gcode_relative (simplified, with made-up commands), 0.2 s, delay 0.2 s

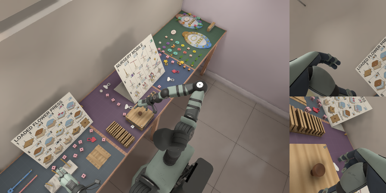R 432 -269 117, 8 3 -100, 87 49 8, 52, tips 13 -3 104, 13 85 105, 5 37 63, -8 33 55. L 421 369 386, 71 0 -71, -71 -1 -71, 63, tips 12 -1 105, 20 -77 105, 5 -77 106, -8 -34 55. Base. Camera 31 314 1407, 29 -45 -84, -80 -59 4

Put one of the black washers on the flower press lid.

T1 G91 G1 X15.3 Y-34.7 Z-21.2 A-0.3 B0.7 C0.1 S25.6
T1 M100 (thumb) 1.2 8.2 -1.1
T1 M100 (index) 0.0 -6.9 -6.6
T2 G91 G1 X0.0 Y0.0 Z0.0 A0.0 B0.0 C0.0 S63.3
